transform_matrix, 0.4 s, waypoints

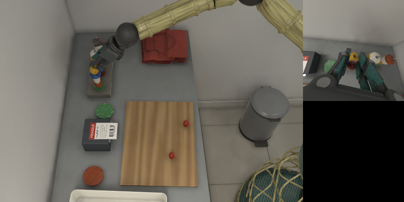R 1066 -196 235, 61 -1 -79, -2 -100 0, 25. Base. Camera 688 596 1234, 10 -54 -84, -98 -18 -1
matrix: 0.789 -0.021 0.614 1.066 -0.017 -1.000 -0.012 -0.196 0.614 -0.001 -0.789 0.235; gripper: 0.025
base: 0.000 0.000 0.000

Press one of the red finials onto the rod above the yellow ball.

matrix: 0.783 -0.021 0.622 1.099 -0.018 -1.000 -0.011 -0.205 0.622 -0.003 -0.783 0.246; gripper: 0.015
